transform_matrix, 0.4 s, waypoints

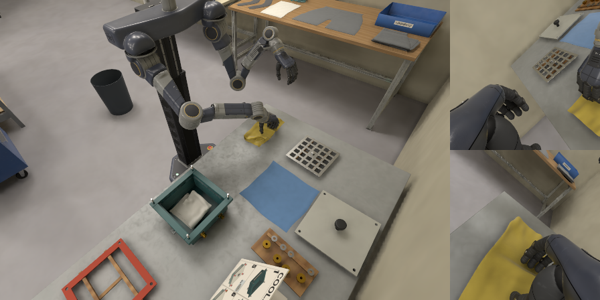R 481 149 15, 0 1 -100, -1 100 1, 47, tips 15 15 124, 21 77 125, 4 76 125, -13 76 122, -28 77 109. L 439 341 200, 14 -2 -99, -98 17 -14, 55, tips 15 -12 124, 21 -81 126, 4 -81 126, -13 -82 122, -28 -85 109. Base. Camera 976 -631 916, -47 44 -76, 73 68 -5
right matrix: -1.000 -0.007 0.002 0.481 -0.007 1.000 0.007 0.149 -0.002 0.007 -1.000 0.015; gripper: 0.047; thumb: 0.015 0.015 0.124; index: 0.021 0.077 0.125; middle: 0.004 0.076 0.125; ring: -0.013 0.076 0.122; little: -0.028 0.077 0.109
left matrix: -0.170 -0.976 0.138 0.439 -0.985 0.169 -0.021 0.341 -0.003 -0.139 -0.990 0.200; gripper: 0.055; thumb: 0.015 -0.012 0.124; index: 0.021 -0.081 0.126; middle: 0.004 -0.081 0.126; ring: -0.013 -0.082 0.122; little: -0.028 -0.085 0.109
base: 0.000 0.000 0.000

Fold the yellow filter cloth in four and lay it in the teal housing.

right matrix: -1.000 -0.008 0.000 0.481 -0.008 1.000 0.004 0.148 0.000 0.004 -1.000 0.010; gripper: 0.035; thumb: 0.015 0.020 0.124; index: 0.021 0.070 0.125; middle: 0.004 0.070 0.125; ring: -0.013 0.068 0.121; little: -0.027 0.069 0.109
left matrix: -0.170 -0.976 0.137 0.440 -0.985 0.169 -0.021 0.341 -0.003 -0.139 -0.990 0.200; index: 0.021 -0.082 0.126; middle: 0.004 -0.081 0.125; little: -0.027 -0.085 0.109
